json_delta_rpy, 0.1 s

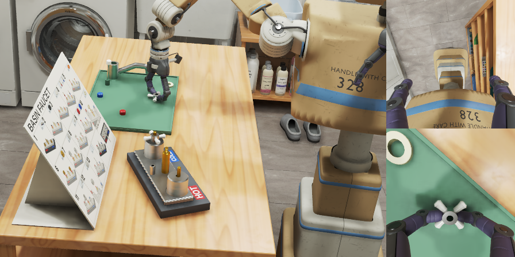R -102 -633 874, 0 0 -100, 73 68 0, 18, tips 0 -19 129, 0 16 130. L 283 -8 1186, 0 0 -100, 0 -100 0, 126, tips 0 75 146, 0 -74 147. Base. Camera 1752 -336 1810, -87 -8 -48, -13 99 8

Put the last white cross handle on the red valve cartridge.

{"right": {"position": {"x": 2.9, "y": 0.1, "z": 4.1}, "rotation": {"roll": -0.2, "pitch": 0.1, "yaw": 0.3}, "grip": 0.03}}
